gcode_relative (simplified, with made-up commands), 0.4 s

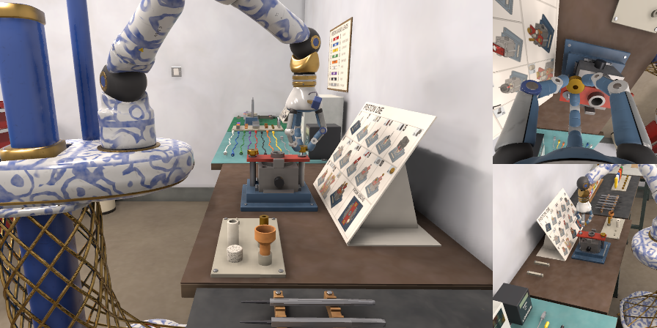R 500 -124 166, 1 0 -100, -84 55 -1, 24, tips 0 -19 146, 18 10 146, -18 10 146. Base. Camera 156 -967 337, 22 95 -24, 97 -23 -1

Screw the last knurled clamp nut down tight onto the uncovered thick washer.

G91 G1 X17.0 Y39.7 Z10.5 A0.3 B0.2 C15.4 S9.5
